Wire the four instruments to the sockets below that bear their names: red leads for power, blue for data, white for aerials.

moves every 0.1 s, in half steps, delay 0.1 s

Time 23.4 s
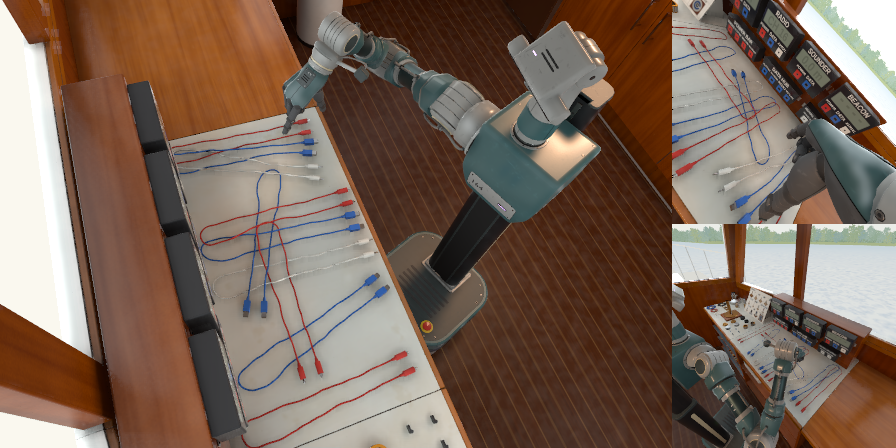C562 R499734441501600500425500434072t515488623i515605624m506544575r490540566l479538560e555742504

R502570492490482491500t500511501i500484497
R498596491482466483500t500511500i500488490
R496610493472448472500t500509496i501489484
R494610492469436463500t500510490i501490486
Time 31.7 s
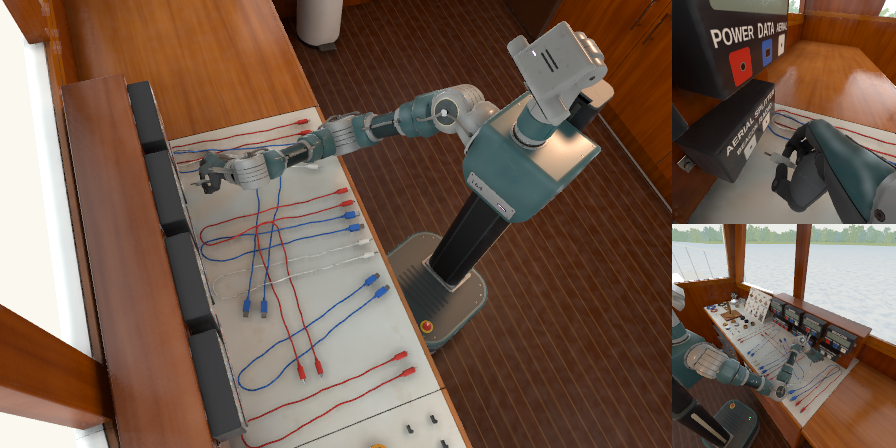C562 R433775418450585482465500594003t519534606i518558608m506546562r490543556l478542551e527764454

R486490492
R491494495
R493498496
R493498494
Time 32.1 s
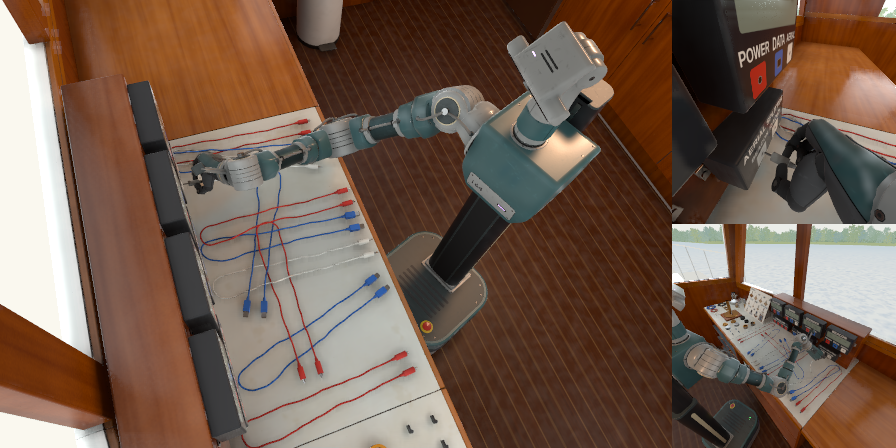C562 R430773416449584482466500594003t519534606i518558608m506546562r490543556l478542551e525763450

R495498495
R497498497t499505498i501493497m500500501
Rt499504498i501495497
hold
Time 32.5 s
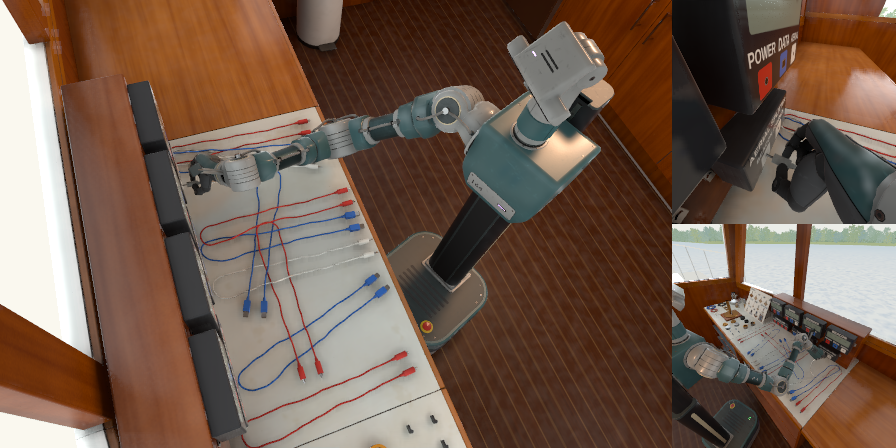C562 R429773416449584482466500594002t518534606i518557608m506545562r490543556l478542551e524762449

hold
R508498502
R514498504
R517498505
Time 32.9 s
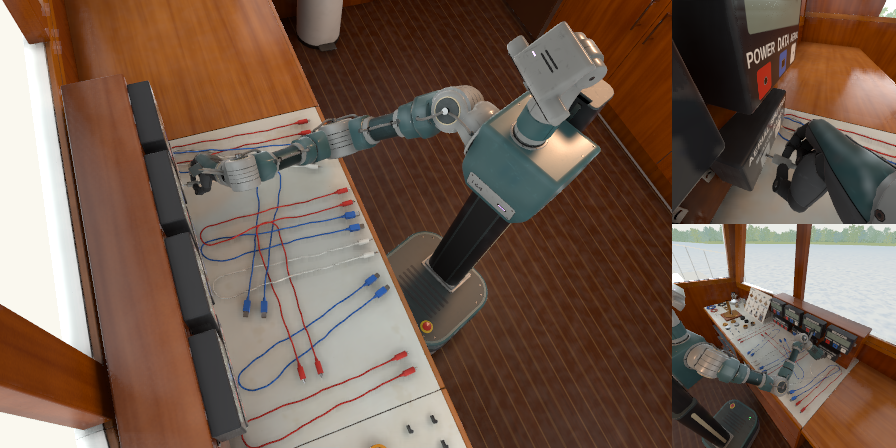C562 R429773416449584482466500594002t518534606i518557608m506546563r490543556l478542551e524762449

R515498504
R509498505
R506498502
hold
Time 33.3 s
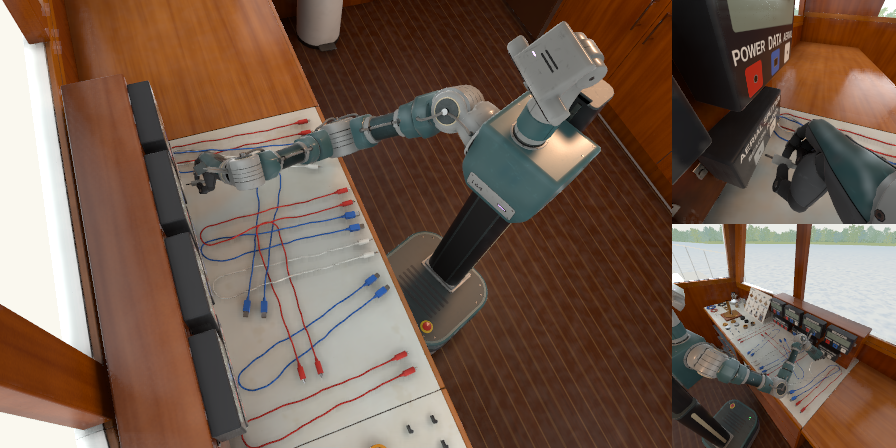C562 R431773417449584482466500594002t518534606i518557608m506546563r490543556l478542551e525763451

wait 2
R500494500502498492500
R496490499506498487500
R492492498505500489500
R493498496
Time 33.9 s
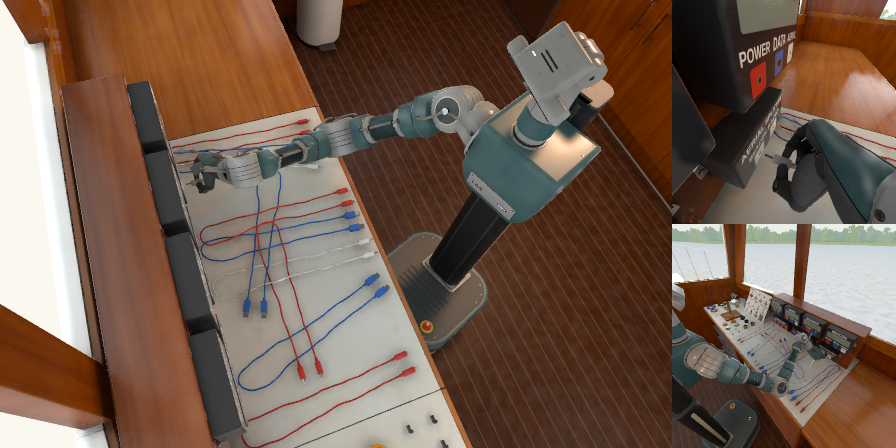C562 R431772417453587483465500594002t518534606i518557608m506546563r490543556l478542551e524762450

R495498497e492490498
R495496497
R495496497
hold
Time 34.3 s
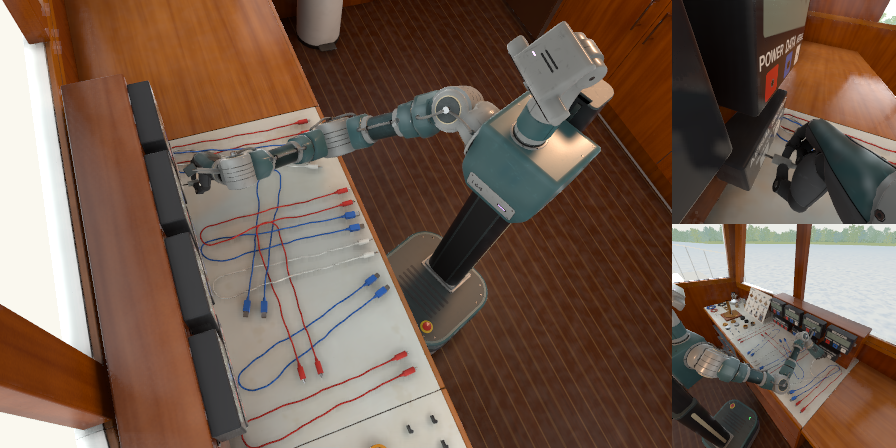C562 R429772416455588484466499594002t518534606i518557608m506546563r490543556l478542551e522760448

R501498498
hold
hold
R497496497495498509500t500506497i501493496
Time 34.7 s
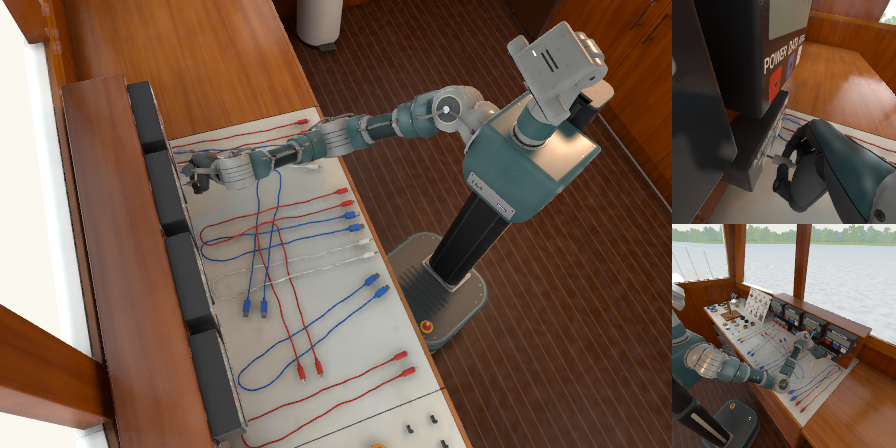C562 R429772416455588484466499594002t518534606i518557608m506546563r490543556l478542551e522760448

R493496494494500515500t501512494i502488493m500499501r500499501l501499501
R491496494494502515500t503519489i504481488
R490496491497504510500t505524484i506476482r500500501
R490498489498506506500t505527481i507474479r500501500
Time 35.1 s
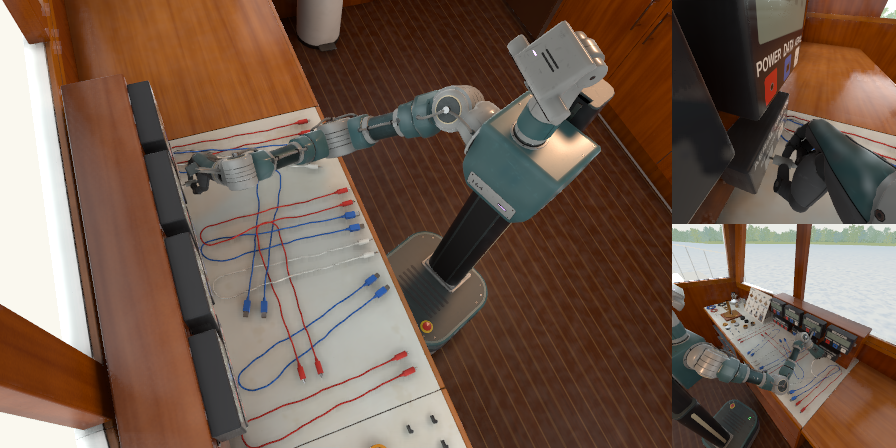C562 R427772415449584482466500594002t517535606i518558608m506545564r490542557l478541551e523761449

R489496487497508503500t506529478i508472475m500500499r500501499l500501499
Rt506530477i508471473
hold
Ri508469472
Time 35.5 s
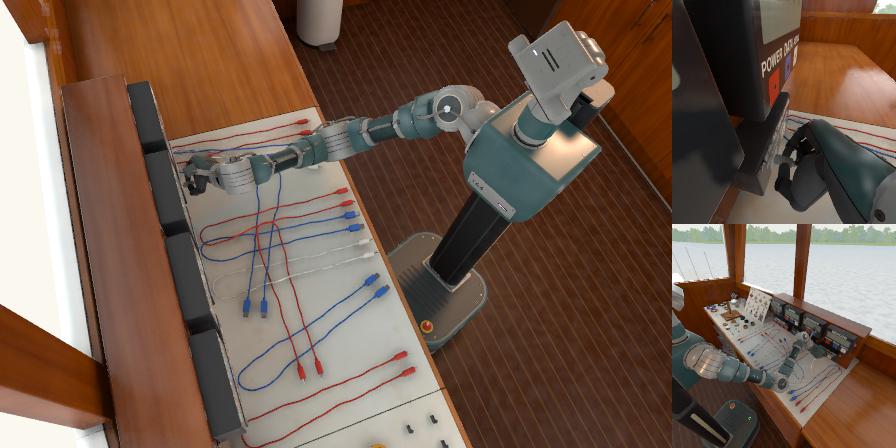C562 R426772414446582483470501595000t516537605i518559609m506545563r490543556l478542551e522761445

hold
hold
R500496500t503515490i504480488
R505498503t500499500i500499500
R505498505500500500500t500499500i500501500
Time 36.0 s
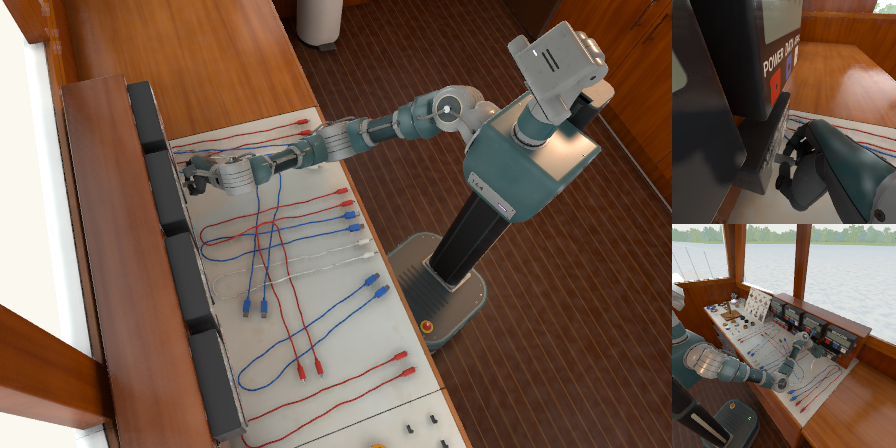C562 R426772414446582483470501595000t516537605i518560609m506545563r490543556l478542551e522761445

R507496506t500499500i500502500
R509482505t500498500i500503500
R517464507t500498500i500503500
R537432516499498502500t500492501i499505499m500499504r500498503l500498503
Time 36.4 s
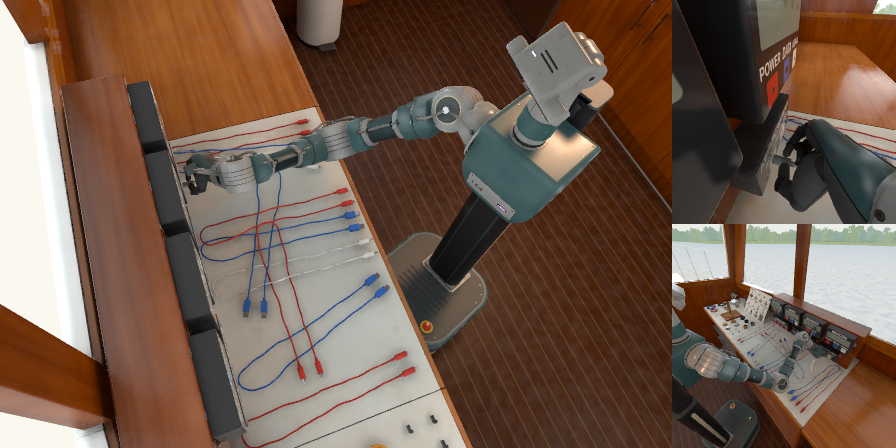C562 R426770414446582483470501595003t516535606i518562609m506545563r490543556l478542551e522761446

R560416524500488500500t501493501i499503499m500498507r500497504l500499503e504488553
R577420537500460500500m500498507r500498507l501498506
R585440546501430498500m500500506l501500504
R583460547502408501500m500501505r500500504l500500503
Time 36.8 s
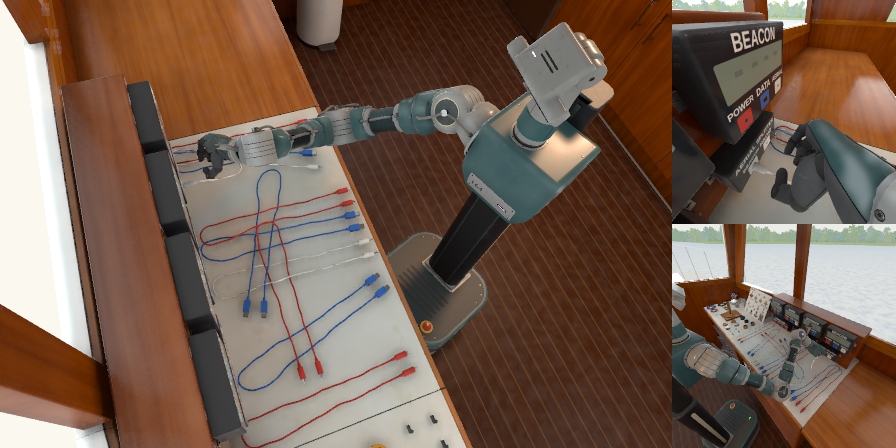C562 R439755420450582473453500588011t517528606i517566608m506542570r490540561l478540555e524759458

R574474541502400501500r500500502l500500502
R565484534502398501500r500500502
R560492531501400502500r500500502e572508556
R558498530501400502500l500500501e555508535
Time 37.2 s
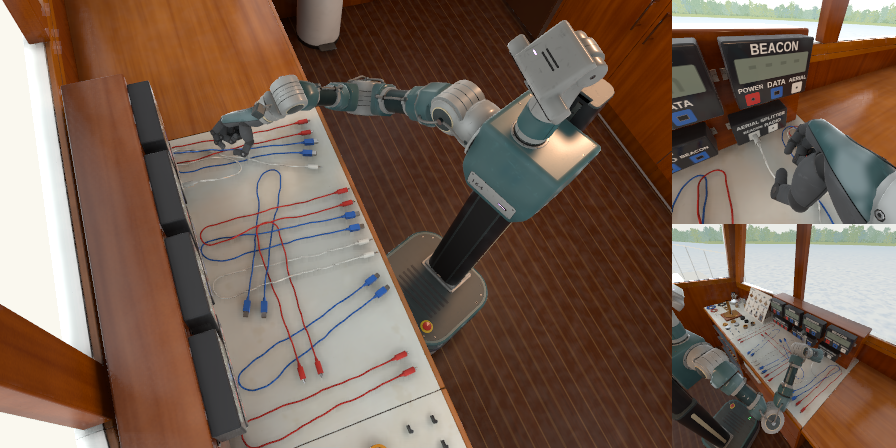C562 R455751427480583449407500537012t517528607i517566608m506543574r490540565l478540558e542759483

R558506530501398502500e531498525
R557510526501396502500e506488516
R558514522501396502500l501499501
R559518520499396502500
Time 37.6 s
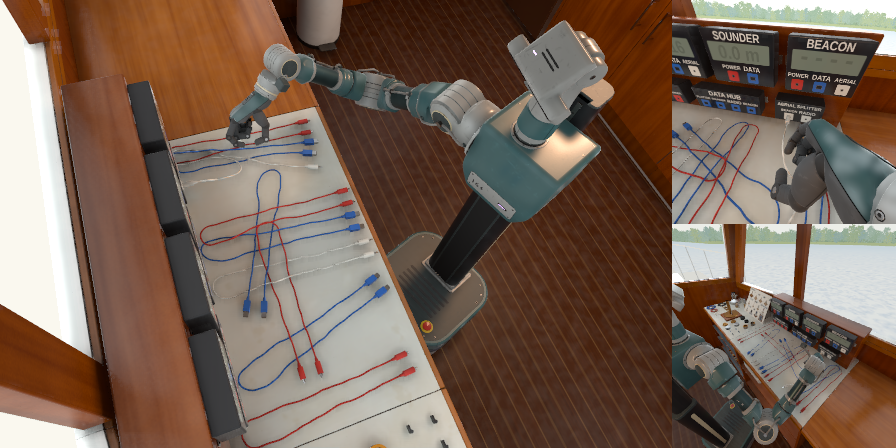C562 R468753432517584448406498466012t517528607i517566608m506543574r490540566l478540559e549759489

R561524518499398502500
R566532518499398502500
R570540519501398502500e471438523
R575554522501404502500e484418543
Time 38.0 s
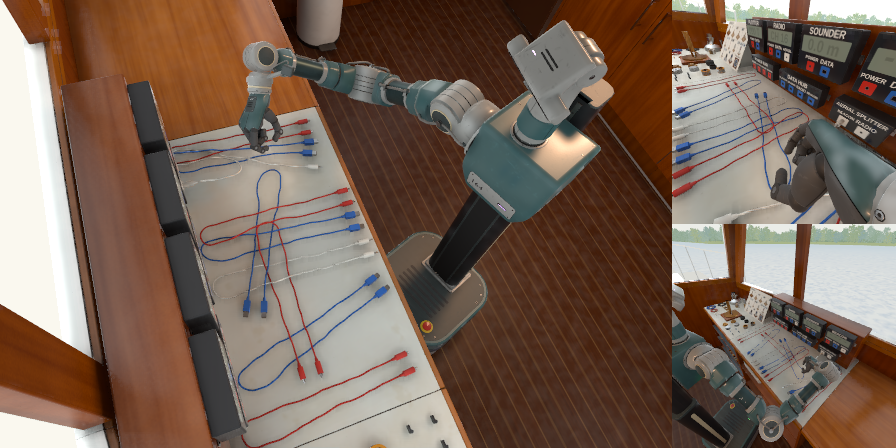C562 R481758438545585472452497413012t517528607i517566608m506543574r490540566l479539560e543753490

R578564525500418500500e494420544
R570566523500446500500e509462527
R555560519500472500500
R536546512500488500500
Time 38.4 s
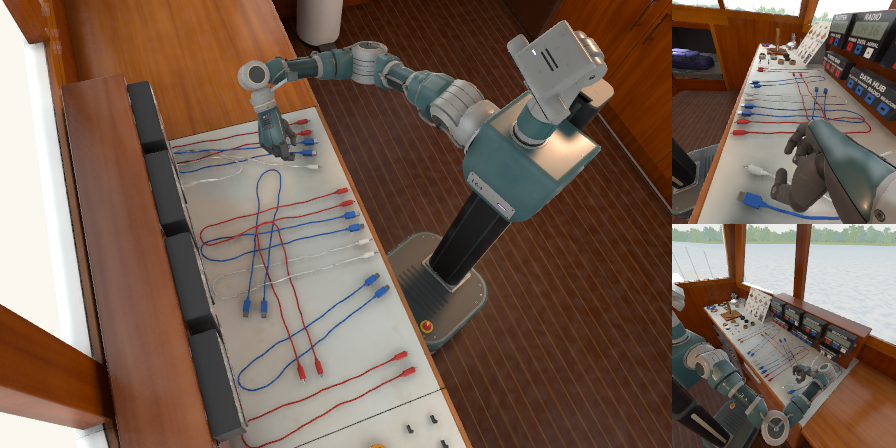C562 R495771443553585496499496400012t517528607i517566608m506543574r490540566l479539560e542740498

R523532508
R512516503
R506508500
hold
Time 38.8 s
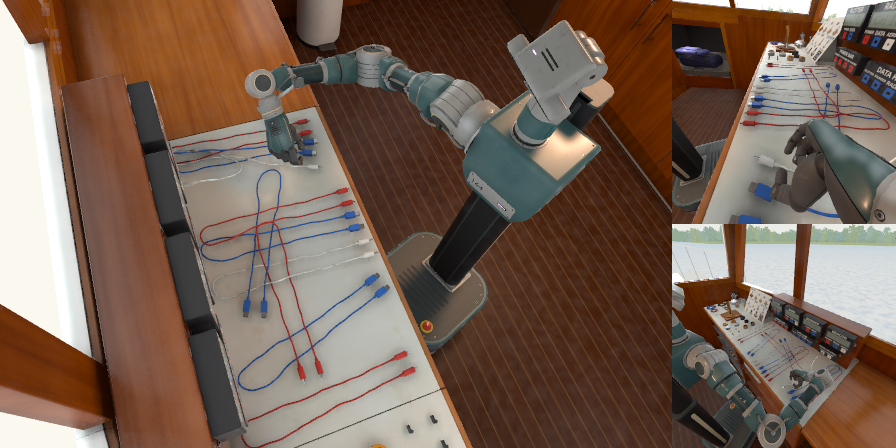C562 R499777445553585498502496400012t517528607i517566608m506543574r490540566l479539560e546743498

hold
hold
R524504486516502500500
R543510472531502500500
R540524475531502500500
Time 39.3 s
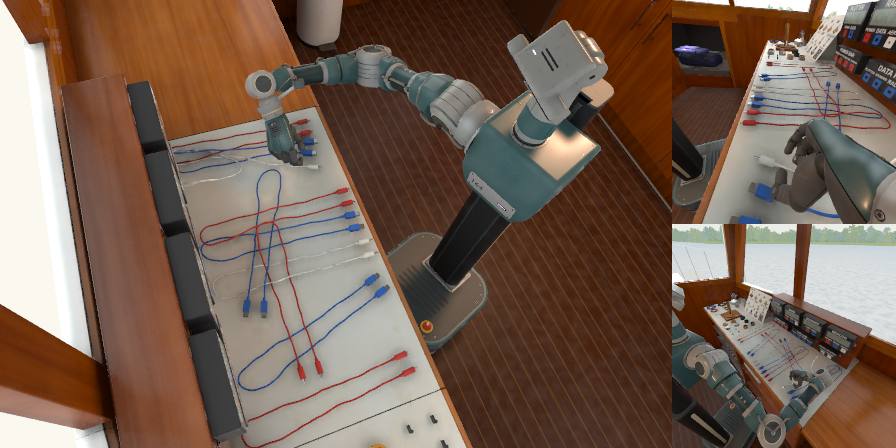C562 R500778444553585501502500400012t517528607i517566608m506543574r490540566l479539560e547743499

R521534491523502500500
R508536500
R504530501504500501500
R502522499
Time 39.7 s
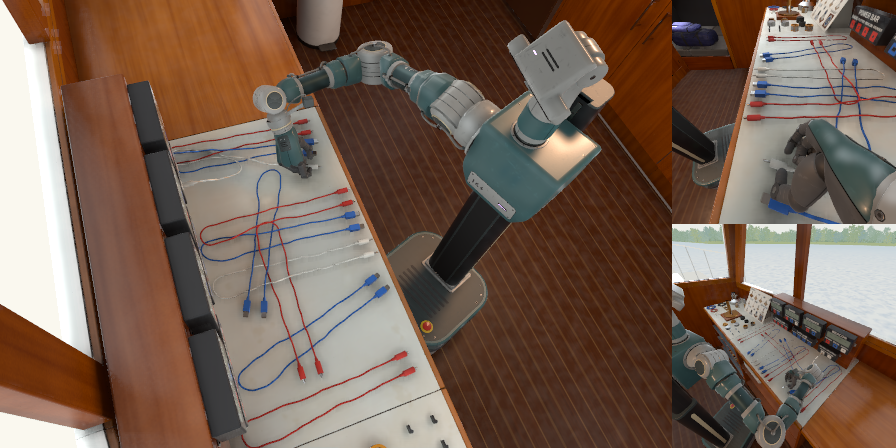C562 R505784442553583515500517402012t517528607i517566608m506543574r490540566l479539560e547742500

R503516497e498500499
R503510490496500501500e498500499
R502506484492500500500
R501504480485500500500
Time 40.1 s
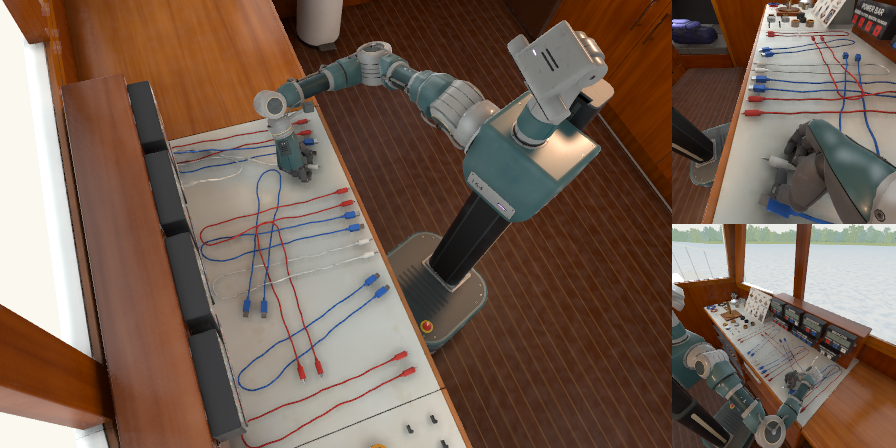C562 R505788441553584514500517401012t517528607i517566608m506543574r490540566l479539560e547742500

R502504478481500501500
R504504478477500500500
R503502480475500500500
R503488488484500500500
